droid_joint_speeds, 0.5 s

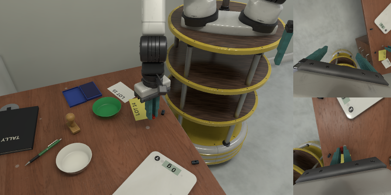R joints 20 48 13 94 -29 40 -32, 637 -258 74, 0 0 -100, 69 -73 0, 12. L joints -8 24 -3 93 -9 64 8, 603 144 324, 0 0 -100, 0 -100 0, 110. Camera 1230 -159 686, -73 -15 -66, -20 98 0

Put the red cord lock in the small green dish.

[0.35, -0.06, -0.04, -0.02, 0.07, -0.01, -0.20, 1.00, 0.00, 0.00, 0.00, 0.00, 0.00, 0.00, 0.00, 0.00]
